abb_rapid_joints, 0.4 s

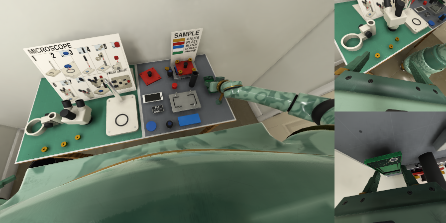R joints 27 59 -61 97 12 -42 -93, 496 -365 39, 73 -2 -68, 3 100 0, 58. L joints -54 50 51 79 150 -91 107, 202 590 148, 53 -52 -67, -71 -71 -1, 110. Torso joints 388. Base. Camera 107 -11 619, 39 -8 -92, -19 -98 0
T_ROB_R: MoveAbsJ [27.4,59.4,-61.1,97.5,12.5,-42.3,-93.2], vmax, fine, tool0;
T_ROB_R: g_MoveTo 58.3;
T_ROB_L: MoveAbsJ [-53.7,50.3,51.3,78.8,149.7,-91.3,106.7], vmax, fine, tool0;
T_ROB_L: g_MoveTo 110.0;
Set_torso [388.4];
Set_base [0.0,0.0,0.0];

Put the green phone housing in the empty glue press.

T_ROB_R: MoveAbsJ [33.8,69.2,-60.3,112.3,28.0,-51.9,-95.9], vmax, fine, tool0;
T_ROB_R: g_MoveTo 52.0;
Set_base [0.0,-0.1,0.0];
